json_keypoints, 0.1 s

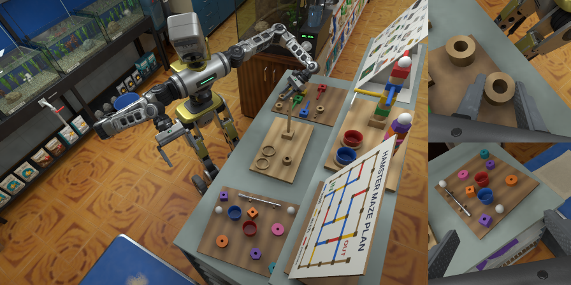R 434 -320 245, 77 0 -64, 0 -100 0, 110. L 263 370 33, -27 -72 -64, -94 35 0, 36. Base. Camera 1071 -462 1010, -60 27 -75, 55 82 -16
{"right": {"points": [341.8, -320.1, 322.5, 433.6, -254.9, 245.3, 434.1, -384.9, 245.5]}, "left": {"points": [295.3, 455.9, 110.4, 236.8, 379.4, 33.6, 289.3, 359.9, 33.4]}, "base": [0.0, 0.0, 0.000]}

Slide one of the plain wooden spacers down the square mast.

{"right": {"points": [341.8, -320.2, 322.5, 433.5, -255.0, 245.3, 434.0, -385.0, 245.6]}, "left": {"points": [299.3, 451.5, 141.0, 248.4, 371.4, 64.0, 292.1, 356.9, 63.9]}, "base": [-0.1, 0.0, 0.000]}
